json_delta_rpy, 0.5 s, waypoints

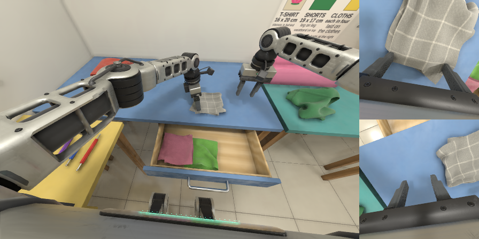R 560 -249 878, -1 1 -100, 7 100 0, 50. L 581 -42 797, 3 -24 -97, -99 -16 1, 108. Base. Head 5 52. Camera 114 6 1226, 61 5 -79, 9 -100 0

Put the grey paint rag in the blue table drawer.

{"right": {"position": {"x": 0.5, "y": 0.0, "z": -0.2}}, "left": {"position": {"x": -21.3, "y": 45.5, "z": 47.8}, "rotation": {"roll": -0.1, "pitch": 0.4, "yaw": -0.5}, "grip": 0.69}, "base": {"forward": 0.6, "left": 0.2, "turn_left": 0.0}}
